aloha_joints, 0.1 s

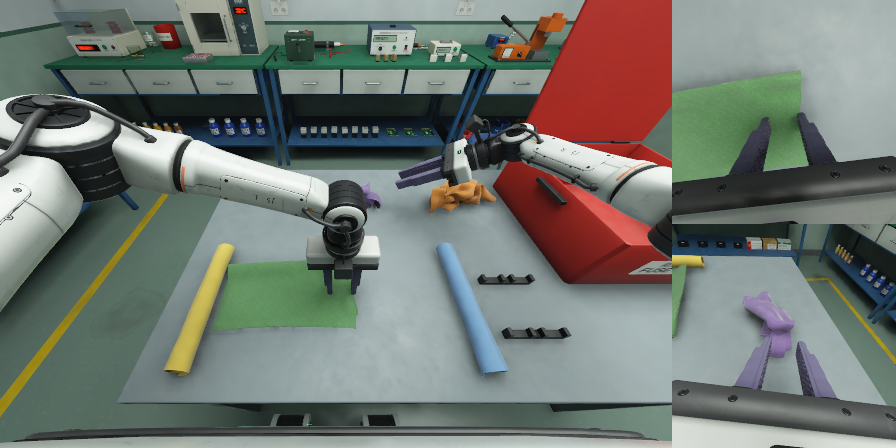R joints 82 39 -94 49 -33 59 -82, 668 -190 911, 28 77 -57, 94 -35 0, 39. L joints 95 8 -111 99 -88 69 89, 386 -14 814, 0 -1 -100, 0 -100 1, 43. Torso joints 331. Base. Head 0 48. Camera 148 0 1299, 67 0 -74, 0 -100 0
[1.666, 0.147, -1.937, 1.721, -1.530, 1.203, 1.548, 0.33, 1.426, 0.678, -1.642, 0.853, -0.577, 1.025, -1.425, 0.30, 0.331, 0.000, 0.000, 0.000, -0.002, 0.839]

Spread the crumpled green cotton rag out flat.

[1.665, 0.153, -1.945, 1.725, -1.533, 1.204, 1.547, 0.26, 1.426, 0.676, -1.642, 0.850, -0.577, 1.027, -1.425, 0.30, 0.331, 0.000, 0.000, 0.000, -0.003, 0.839]
